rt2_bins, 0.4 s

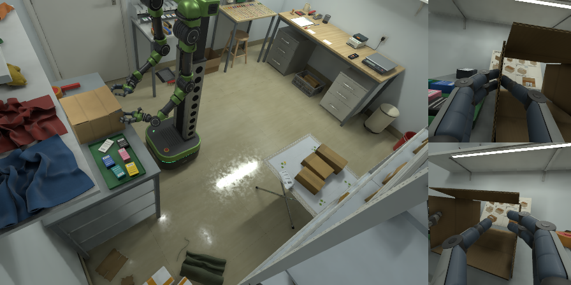R 467 -51 142, 91 31 29, 27 -94 20, 26, tips 0 -22 145, 12 21 147, -12 21 147. L 519 186 119, 95 4 31, 3 -100 5, 0, tips 0 7 144, 12 -7 146, -12 -7 147. Base. Camera 809 1331 1333, -46 -43 -77, -81 57 16

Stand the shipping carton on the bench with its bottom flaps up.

0 134 114 116 145 131 95 202 128 128 128 128 128 128 128 128 128 128 128 128 128 128 128 255 128 128 128 128 128 128 128 128 128 128 128 128
